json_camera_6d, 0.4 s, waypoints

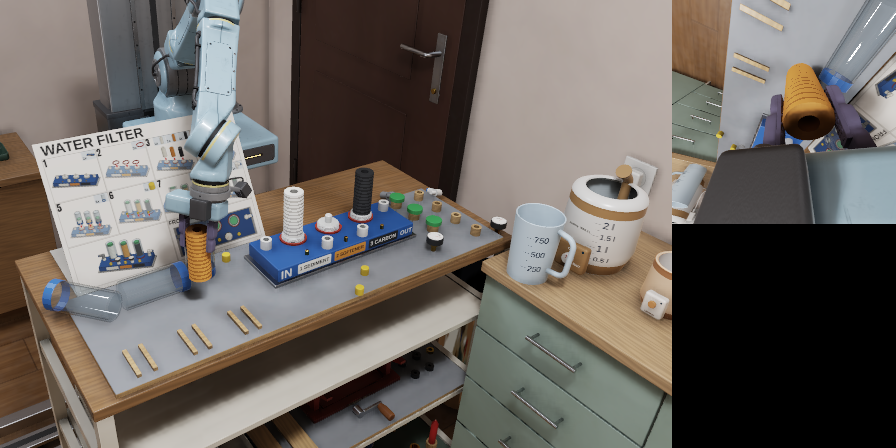R -229 37 1149, -11 94 33, -95 -20 26, 41. Base. Camera 1584, 5 -86 -51
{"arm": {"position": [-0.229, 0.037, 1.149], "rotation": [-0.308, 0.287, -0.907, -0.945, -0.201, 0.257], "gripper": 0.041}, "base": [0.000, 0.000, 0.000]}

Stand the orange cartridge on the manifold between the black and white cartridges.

{"arm": {"position": [-0.128, -0.079, 1.208], "rotation": [-0.078, 0.333, -0.940, -0.995, -0.084, 0.053], "gripper": 0.032}, "base": [0.000, 0.000, 0.000]}
